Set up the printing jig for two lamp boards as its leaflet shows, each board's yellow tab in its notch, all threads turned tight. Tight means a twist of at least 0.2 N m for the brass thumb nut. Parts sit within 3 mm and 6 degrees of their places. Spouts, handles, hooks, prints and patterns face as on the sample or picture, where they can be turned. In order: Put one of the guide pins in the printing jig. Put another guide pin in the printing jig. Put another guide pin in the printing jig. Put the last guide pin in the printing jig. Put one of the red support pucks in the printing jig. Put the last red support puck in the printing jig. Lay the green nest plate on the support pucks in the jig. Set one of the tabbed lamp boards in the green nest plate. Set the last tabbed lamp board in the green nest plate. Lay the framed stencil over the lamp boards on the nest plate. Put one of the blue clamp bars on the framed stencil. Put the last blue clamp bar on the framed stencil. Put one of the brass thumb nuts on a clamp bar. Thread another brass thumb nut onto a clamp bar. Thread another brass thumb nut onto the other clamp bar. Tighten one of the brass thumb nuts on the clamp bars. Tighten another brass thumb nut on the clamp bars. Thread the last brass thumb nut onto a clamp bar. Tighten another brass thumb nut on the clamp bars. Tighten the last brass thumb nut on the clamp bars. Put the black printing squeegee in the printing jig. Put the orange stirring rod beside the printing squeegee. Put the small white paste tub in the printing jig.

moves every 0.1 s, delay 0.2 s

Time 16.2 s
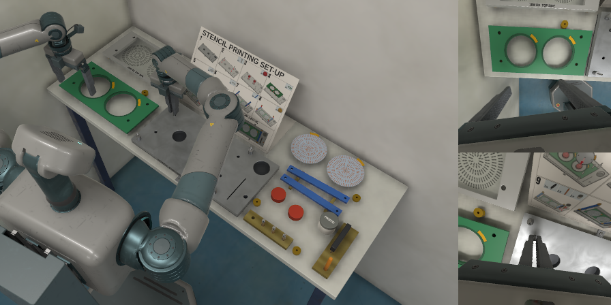C556 R449827516500600501588500453008e497745446 L365800522500600500589500454128e291741482

hold
hold
R500499499500500500500
hold
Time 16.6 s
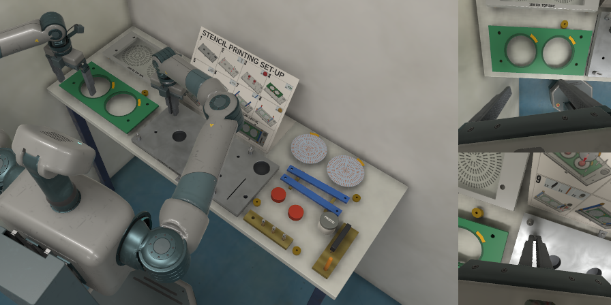C556 R449828516500600501588500453008e497746446 L365800522500600500589500454128e291741482

hold
hold
R500499498
hold
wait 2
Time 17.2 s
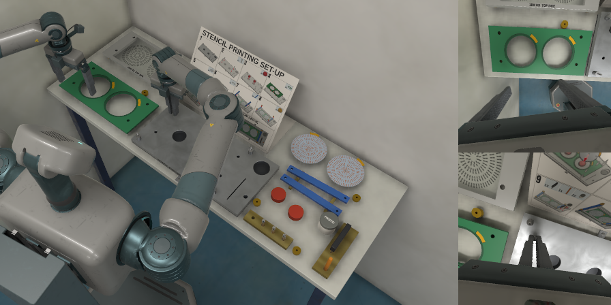C556 R449828516500600501588500453008e497745446 L365800522500600500589500454128e291741482

R500499498500500500516
hold
hold
hold
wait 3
